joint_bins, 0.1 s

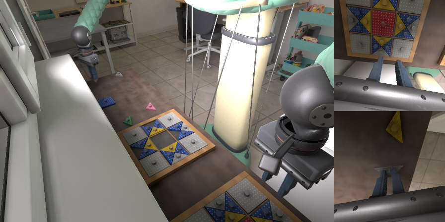R joints 54 55 -89 110 59 -71 34, 616 -273 50, 0 0 -100, 44 -90 0, 12. L joints -16 108 -42 123 69 -32 40, 361 629 131, 0 0 -100, 0 -100 0, 28. Torso joints 853. Base. Camera 636 751 502, -30 -74 -60, -90 42 -7

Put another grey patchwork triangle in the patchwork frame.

129 123 130 131 127 122 136 1 128 128 128 128 128 128 128 66 128 128 128 128
